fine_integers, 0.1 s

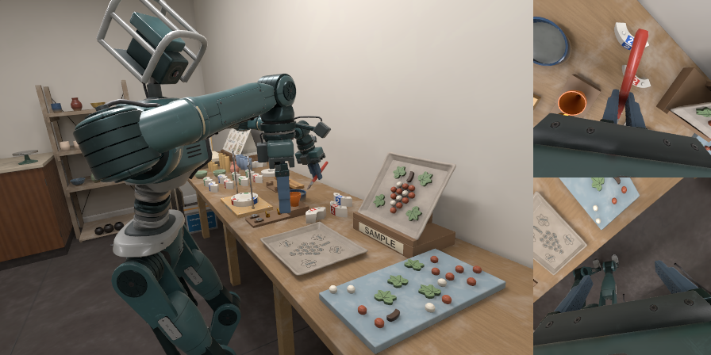R 364 -314 312, 0 0 -100, 0 -100 0, 110. L 526 322 163, 29 8 -95, 72 -68 16, 13. Base. Camera 348 -926 528, -2 96 -27, 100 0 -8
36395,-31381,31240,-31415,-3,3,11000,52643,32182,16345,27976,12425,4733,1290,0,0,0

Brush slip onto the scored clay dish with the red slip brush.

36391,-31381,31241,-31415,-3,3,11000,52631,32152,16357,27978,12420,4732,0,-10,442,101
